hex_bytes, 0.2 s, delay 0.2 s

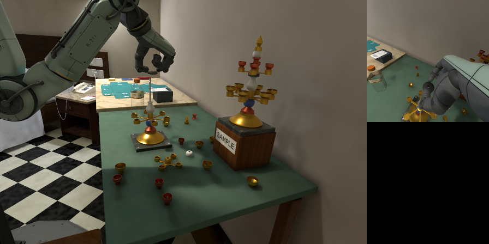R -98 107 704, -21 91 37, 86 -1 50, 15, tips 23 32 129, 23 78 131, 8 54 76, -13 52 68. Base. Camera 366, 2 37 93, 100 -5 0

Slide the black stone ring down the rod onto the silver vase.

8027FC7FB804810809FFA800800800800800800800800800800800800800800800
